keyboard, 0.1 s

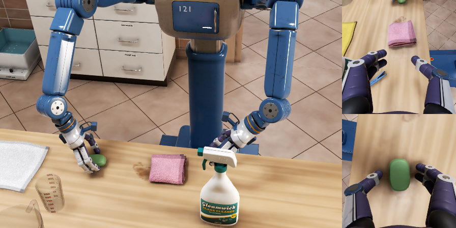R -294 1093 1053, 41 91 -6, 2 -8 -100, 71, tips 0 -45 145, 12 44 146, -12 43 146. L 76 1018 992, -71 70 2, 18 15 97, 53, tips 0 36 146, 12 -34 147, -12 -35 146. Camera 1113, -3 66 75, 100 5 0

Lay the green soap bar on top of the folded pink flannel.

-
